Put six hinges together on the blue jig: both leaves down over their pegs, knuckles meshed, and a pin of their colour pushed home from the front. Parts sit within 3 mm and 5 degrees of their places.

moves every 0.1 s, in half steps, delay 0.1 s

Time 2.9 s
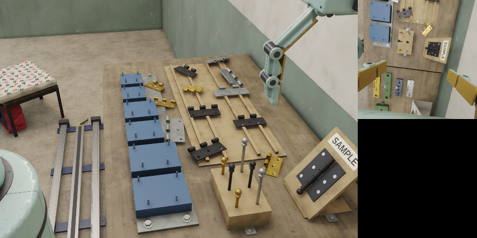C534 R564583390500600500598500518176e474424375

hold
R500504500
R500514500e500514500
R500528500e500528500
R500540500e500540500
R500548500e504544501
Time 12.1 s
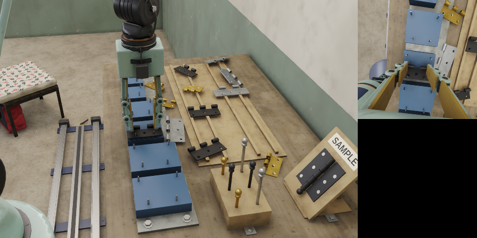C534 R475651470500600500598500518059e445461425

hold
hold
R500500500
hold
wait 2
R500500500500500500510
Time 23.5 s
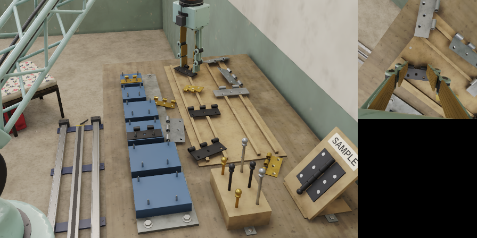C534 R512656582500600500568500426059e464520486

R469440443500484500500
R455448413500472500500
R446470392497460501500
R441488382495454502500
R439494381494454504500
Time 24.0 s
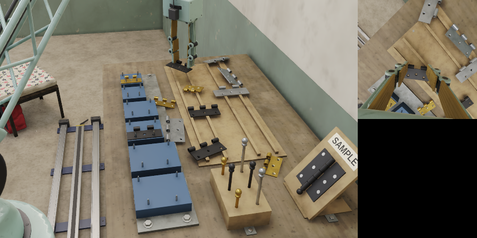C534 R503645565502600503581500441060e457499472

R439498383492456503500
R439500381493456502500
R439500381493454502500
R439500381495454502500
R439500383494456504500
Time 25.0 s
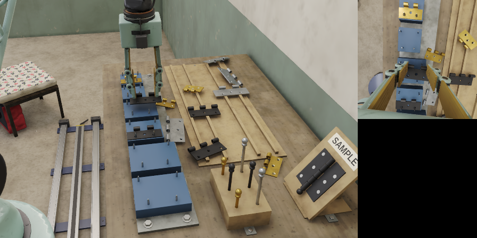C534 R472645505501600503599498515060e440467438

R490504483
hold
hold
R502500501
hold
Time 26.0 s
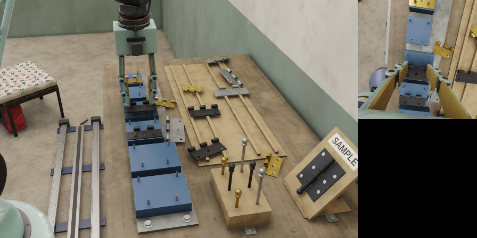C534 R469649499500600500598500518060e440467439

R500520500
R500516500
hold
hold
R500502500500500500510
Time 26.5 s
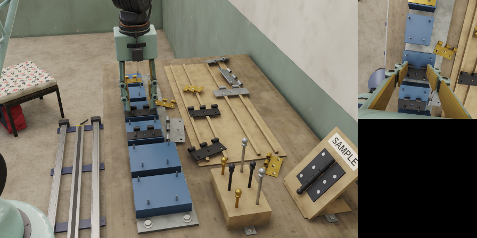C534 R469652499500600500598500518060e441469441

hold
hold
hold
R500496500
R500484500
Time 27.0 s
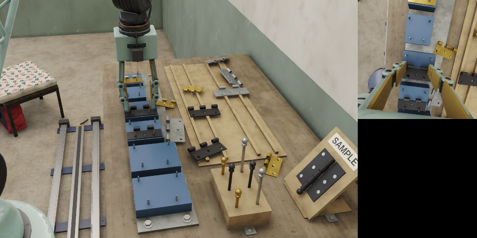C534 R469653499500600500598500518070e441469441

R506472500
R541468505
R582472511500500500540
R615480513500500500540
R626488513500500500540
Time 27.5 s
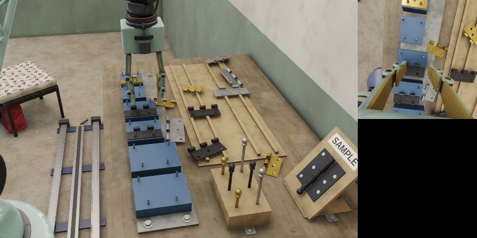C534 R480646501500600501598500519074e447468437

R633498516500500500536
R632506515499500497500
R620518513
R603526511
R576526509
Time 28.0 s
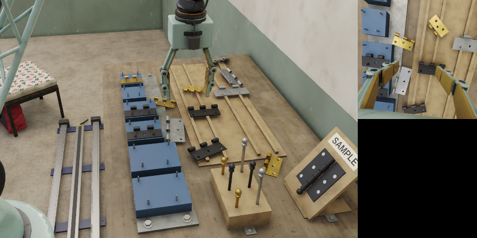C534 R513647504498600500598502519116e466478441

R543522506
R516514502
R506506500
hold
hold
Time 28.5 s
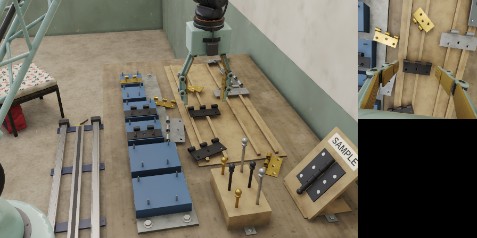C534 R521650505500600500598500519116e469480442

hold
R500510500
R500522500
R498532499
R498534499
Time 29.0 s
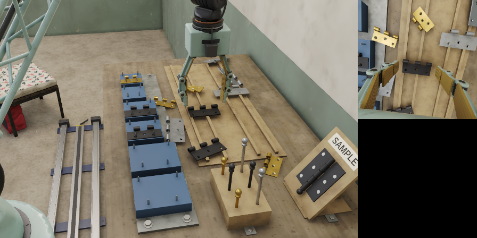C534 R522653505500600500598500519116e470481443

R500530500
R500522500500500500476
R500508500
hold
hold
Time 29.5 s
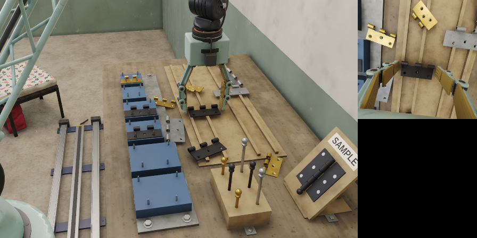C534 R521659505500600500598500519107e472485446

hold
hold
R500498500
R500486500
R496472500500504500500
R485460500500522500500
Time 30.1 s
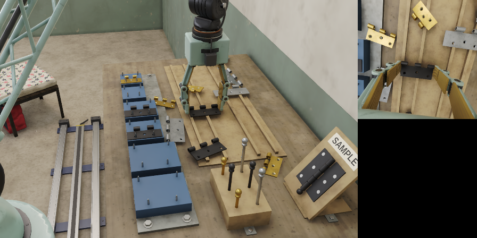C534 R521657505500600500598500518101e471483445

R473458498500540500500
R467466498500554500500
R467474498499562502500
R466486499499566502500
R466486499499566502500
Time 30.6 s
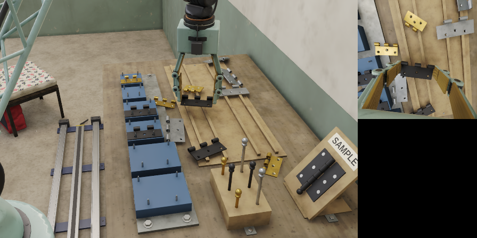C534 R514649505501600500597499474101e463477441

R466488499499566502500
R465492497499564502500
R465496497501564503500
R464494499501566503500
R464496499499566502500
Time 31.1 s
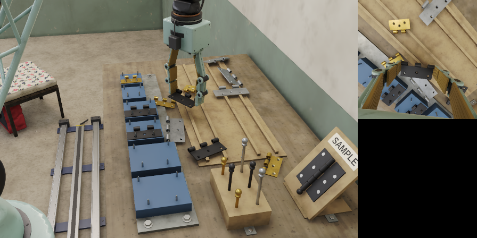C534 R505647504501600500569500428101e459474440

R463498496499566502500
R462500498499566502500
R465498497499564502500
R464500499499566502500
R464498499502566501500
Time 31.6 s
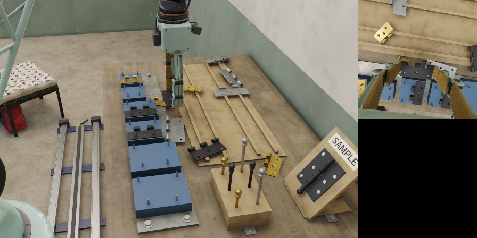C534 R496646504500600500514500401101e453472440

R464498499502566501500
R463500496499566502500
R464502499499566502500
R464502499499566502500
R463500496499566502500
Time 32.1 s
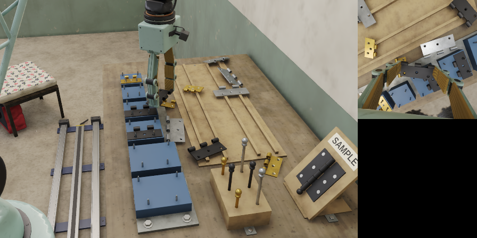C534 R486646503501600500454500411101e448470439

R464500499501564503500
R464500499501564503500
R465502497499564502500
R463504496499560502500
R461504500500552500500
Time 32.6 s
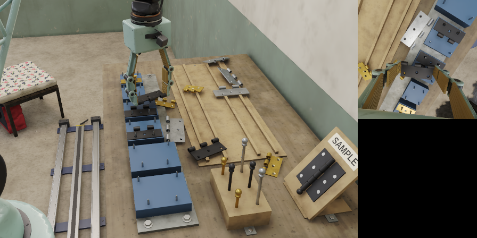C534 R476647503500600500409500459101e442468440

R464504499500536500500
R471506497499520502500
R484504498501508503500
hold
R500498500
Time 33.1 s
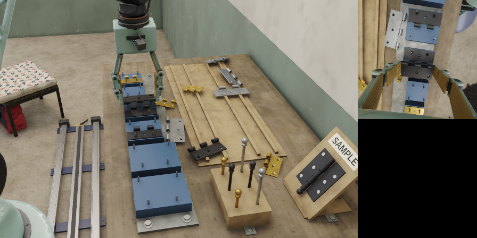C534 R468648502500600500402501481101e439467440

hold
hold
hold
R500506500498500499500
R500512500
R500518500
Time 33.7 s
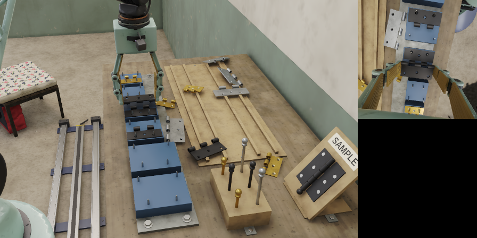C534 R468648502500600500402500481101e439468440

R501518498
R500518500
R500516500
R500510500
R500504500
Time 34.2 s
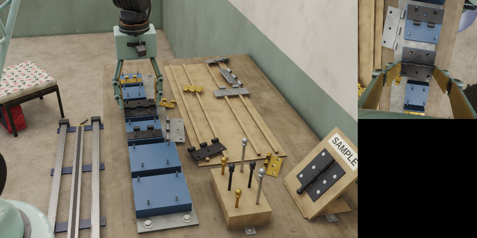C534 R468654502500600500402500481101e441470444

hold
hold
R500502500500500500510
hold
hold
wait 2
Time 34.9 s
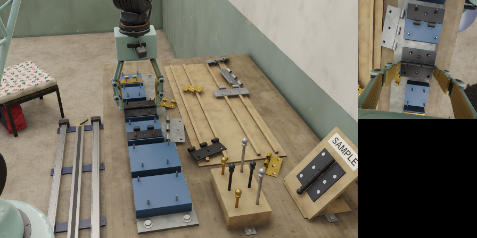C534 R468654502500600500402500481111e441470444

hold
R500492500
R500480500
R512470509499504502500
R532466528500510506500
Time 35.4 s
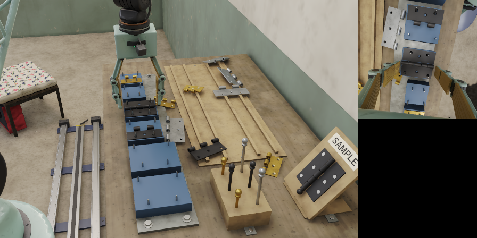C534 R469651502500600500402500481112e441470443

R559470553497516514460
R576482569494522519460
R580502575494524521460
R572518567494522519460
R551526550497516514460
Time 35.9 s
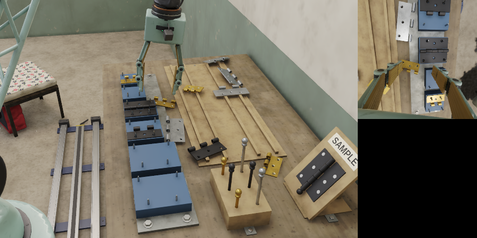C534 R487647519484599496401484501082e457480451

R531528531500510506460
R513520516502504501460
R504510506503502499464
hold
hold
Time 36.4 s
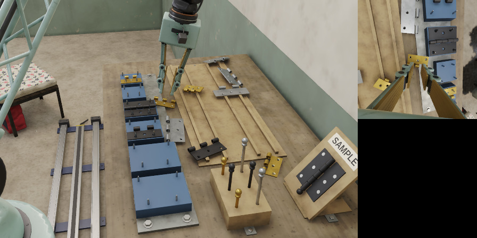C534 R491651523480598496402480505017e462486456

hold
hold
R498510499501500498500
R496522500
R494532500499500497500
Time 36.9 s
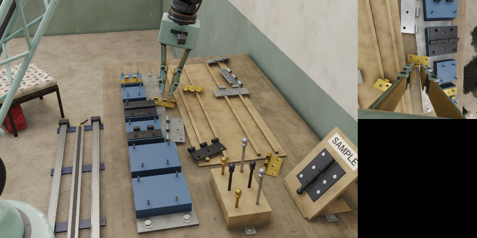C534 R491653523481598496402481505017e462486456

R496534500
R496526500501500498500
R496518499501500498483
hold
R498504499
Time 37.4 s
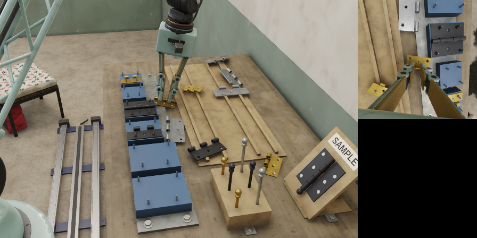C534 R489660523482598496402482505014e463489459

R500502500
R500500500
R502488501
R504474501502498501500
R502460501504482501500
R499458502506462500500
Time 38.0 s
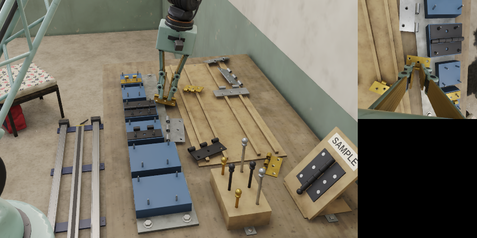C534 R490655523482598497402482500014e462487457

R494464504509448499500
R492476503510440497500
R488480502512434498500
R486482503511434500500
R484484502509436499500
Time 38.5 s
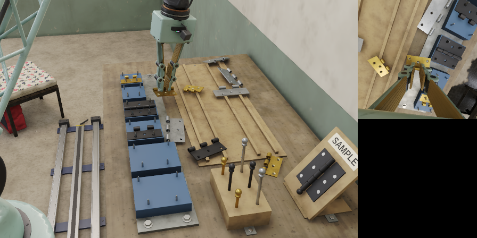C534 R487648524486599497417486447014e457482453

R483488504509436499500
R481490503509436499500
R481490503509436499500
R480492503509434499500
R478494502507434498500
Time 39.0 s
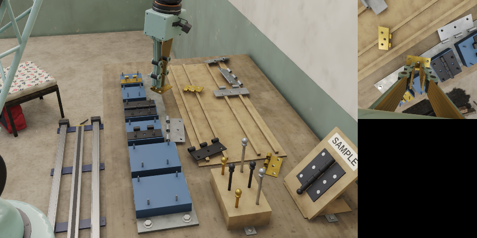C534 R483645525488599498456493410014e453480453

R478498502507434498500
R478498502507436498500
R480498503507434498500
R480498503507436498500
R480500501505436498500
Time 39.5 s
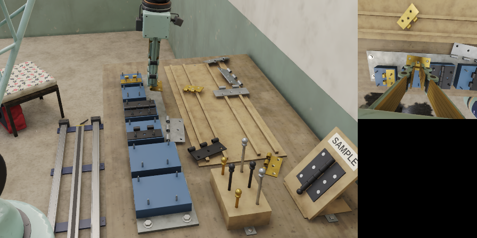C534 R477645526492600498522500402014e447477452

R478498500505434498500
R477500504505434498500
R477500504505434498500
R480502503505434498500
R478500500503434497500
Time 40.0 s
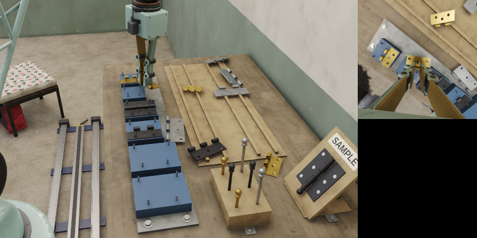C534 R472645526495600499570503429014e443476452

R478500502503436497500
R478500502503434497500
R480502503503434497500
R480502503503436499500
R478502502501440498500
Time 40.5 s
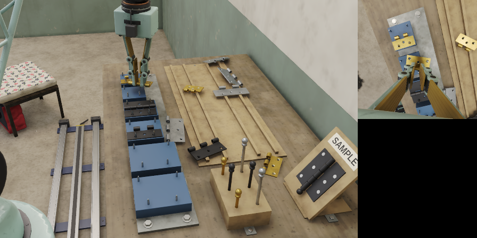C534 R466646527498600500598502482014e438475452

R478504502501448498500
R480506503501464498500
R481506503501478498500
R488502502
R496500500500496500500
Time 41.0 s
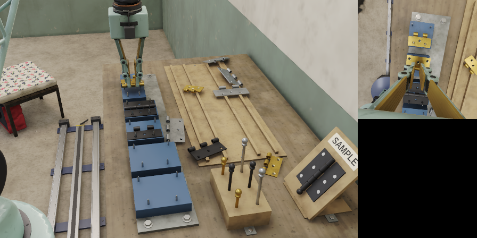C534 R460647527501600500598499518014e434474453

hold
hold
R500506500502500501500
R500512500
R501516498502500501500
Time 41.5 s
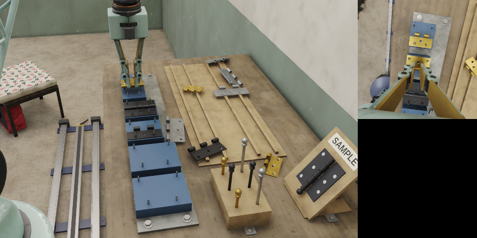C534 R460648527500600500598500519014e435474453

R501516498
R500518500
R500520500
hold
R500504500
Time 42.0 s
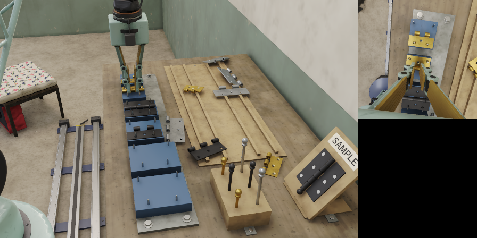C534 R460652527500600501598500518014e436476456

hold
hold
R500500500
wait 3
R500500500500500500510
R500500500500500500503
R500496500
R500486500
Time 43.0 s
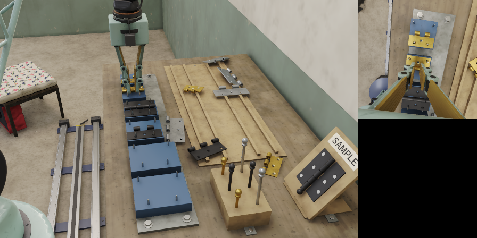C534 R460652527500600501598500518017e436477456

R510476506501502498500
R532468521501510496500
R557470542502522494540
R579482561502536490540
R592496567504546484540
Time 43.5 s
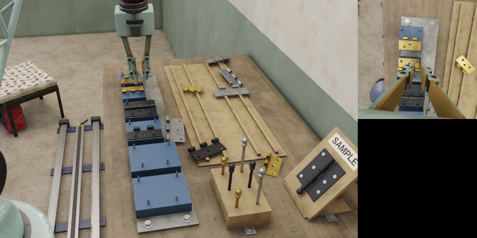C534 R469645533503600502600497507022e437476454

R601504559507552481540
R610504542512552481540
R617508520514552482500
R613514504514548482500
R601518501513540484500
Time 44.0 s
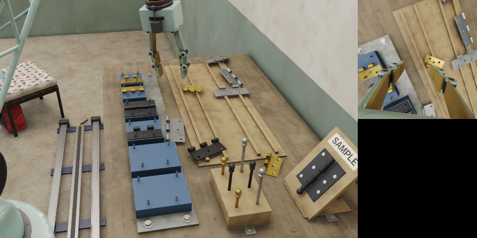C534 R497647544517599503591486461082e446484461

R582520505510530485500
R555516507506516490500
R528510507
R512504503
R502502501501500496500
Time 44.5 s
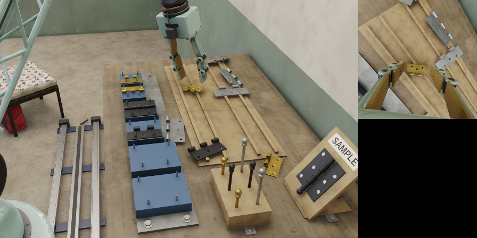C534 R513650545524597505582483445082e453488463

hold
R500500500
hold
hold
R502510501
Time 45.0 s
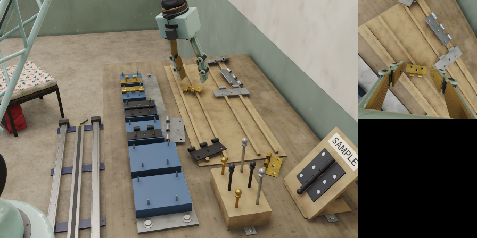C534 R513651545525597505581482445082e453488463

R504520501
R507530503499500502500
R510534502
R508530501
R504518501
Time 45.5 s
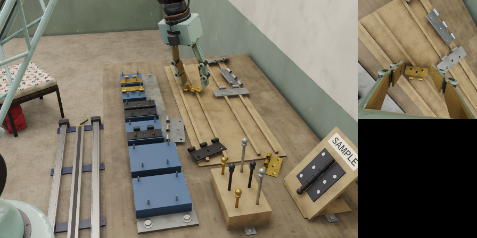C534 R514657545524597505581482445082e455492466

R502506501
R502504501500500500484
hold
hold
R501502498
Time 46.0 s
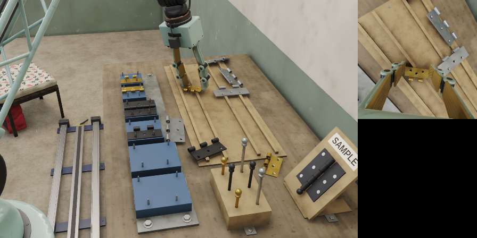C534 R515658546524597505581483445075e456493467

R501500498
R496488499
R491474496500504500500
R476458490504518501500
R464454483507536505500
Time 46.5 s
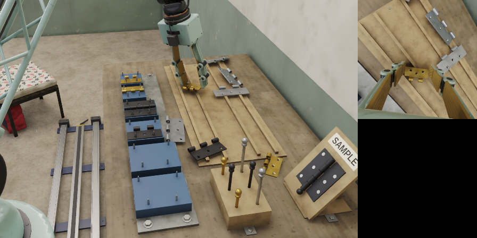C534 R513655545524597505580483442075e455491466

R454460480510552508500
R455474478511560511500
R455484478510564513500
R454486475510566513500
R454490475510566513500
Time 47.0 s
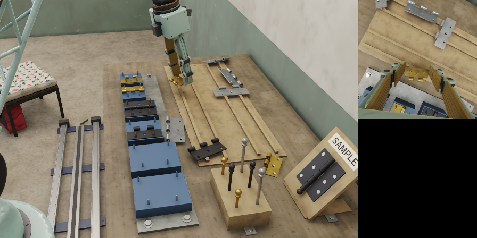C534 R501647539519598504536497407075e448482458

R454494475508566512500
R454496475508564512500
R454498475506564511500
R453500473506566511500
R454500475504566510500
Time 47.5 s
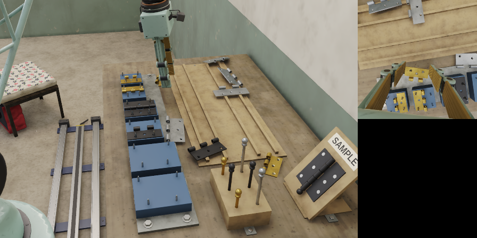C534 R488646532513599503477506403075e444478454

R453500473504566510500
R454500475504564510500
R455502473503566510500
R455500473503566510500
R455502473502566512500
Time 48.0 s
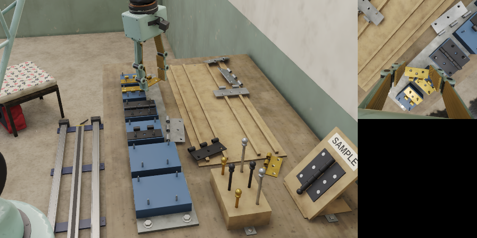C534 R477646526508600501429506430075e440475451

R454502475500564511500
R454506475498560510500
R456506476499552508500
R461506478500534504500
R471506482500518504500
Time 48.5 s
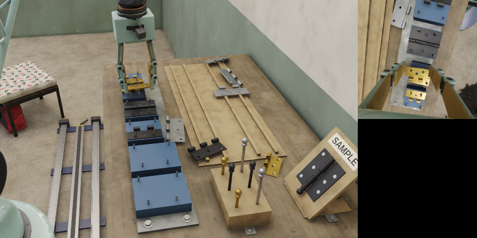C534 R465647519501600500403501477075e437472449

R483504489
hold
hold
hold
hold
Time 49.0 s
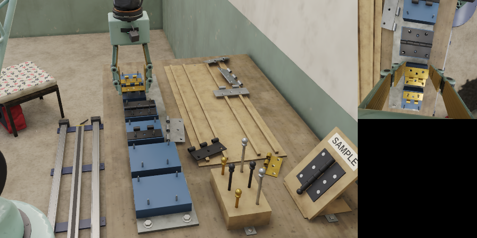C534 R462648518500600500402500481075e436471448

R500506500
R501512498503500499500
R501516498
R499516497
R500518500
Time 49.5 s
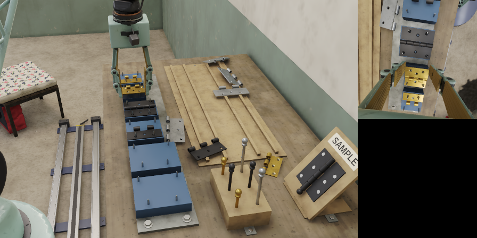C534 R462650517500600501402500481075e436472449

R500520500
R500512500
hold
hold
R500502500
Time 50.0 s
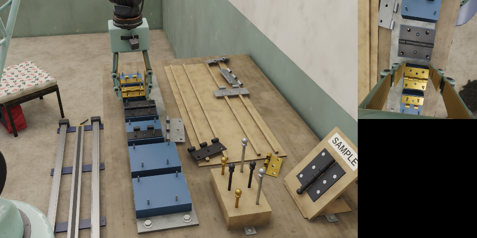C534 R462653517500600501402501481075e437474451

R500500500500502500510
hold
hold
hold
hold
